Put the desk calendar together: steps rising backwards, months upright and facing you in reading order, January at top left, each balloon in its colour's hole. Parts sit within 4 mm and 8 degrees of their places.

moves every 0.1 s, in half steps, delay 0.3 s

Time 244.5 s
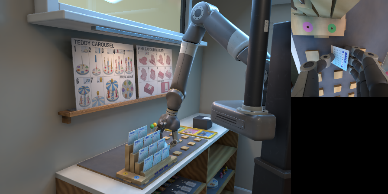C509 R528610561483598511419480555021t500476676i530520678m500521678r470520678e565449533

R514476492496500495500t500505498i500497499m500497499r500497499
R515480489t500505500i500495500m500495500r500495500
R516484491m500496500r500496500
R514486492t500503501i500495500m500496500r500495500
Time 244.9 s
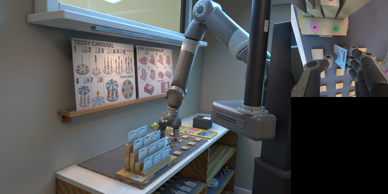C509 R530606559486599509419483556011t500482675i530515678m500516678r470515678e568445532

R507490495t500504500i500495500m500495500r500495500
R503494497499500498500t500505500i500496500r500495500
Rt500501500i500499500m500499500r500499500
R500498500t500503498i500499499m500500499
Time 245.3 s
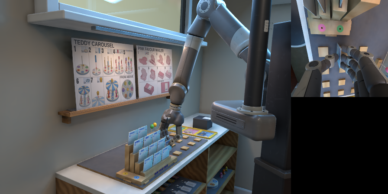C509 R533603558486599509418484555001t500486676i530510678m500511678r470510678e571442531

R500494500t500506497i500497498m500499498r500498498
R500486500t500507497i500496498m500497499r500496498
R500480500m500497499
R500478500
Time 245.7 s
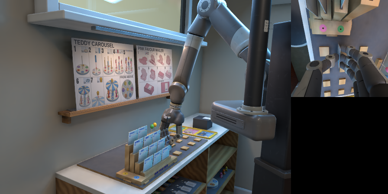C509 R533602557487599509418485556000t500488676i530509678m500509677r470509678e571442530

R501484502
hold
R500500500
hold
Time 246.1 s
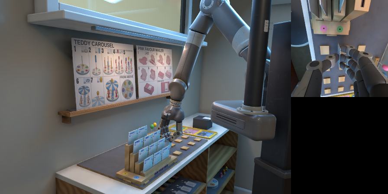C509 R533598557487599509418484556000t500488675i530508678m500509677r470509678e574439528

R499498498
R497482497
R493460494
R480438485503500497500
R469420474503500492500
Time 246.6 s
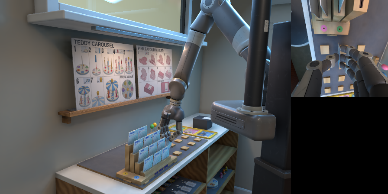C509 R533597557487599509418485556000t500488675i530508678m500509677r470509678e575438528

R460410467503500492500
R456412465503500492500
R450428450
R443450433500500496500
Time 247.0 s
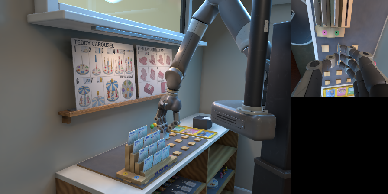C509 R527580552491599511418486555000t500488675i530508678m500509677r470509678e578429514

R442474423
R445494424
R459508441
R474512461502500499500
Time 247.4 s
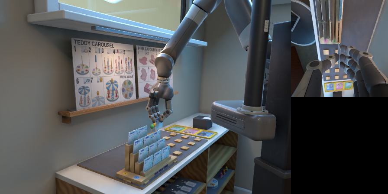C509 R515568538494599512417488555000t500488675i530508678m500509677r470509678e577425503

R488508481
hold
R500500500
hold
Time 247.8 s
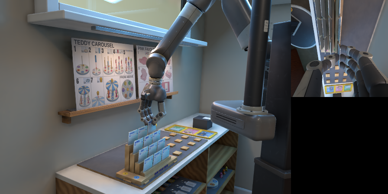C509 R509570529495599513417488555000t500488675i530508678m500509677r470509678e572426500

hold
hold
hold
R500502500
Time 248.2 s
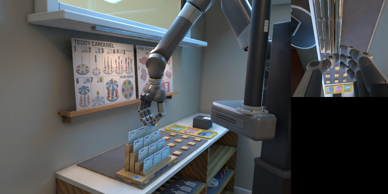C509 R508570529495599513417488555000t500488675i530508678m500509677r470509678e572426500

R499504498503500497500
R499506498505500496500
R498508496504500498500
R499506498502500499500
R500504500
R499504498
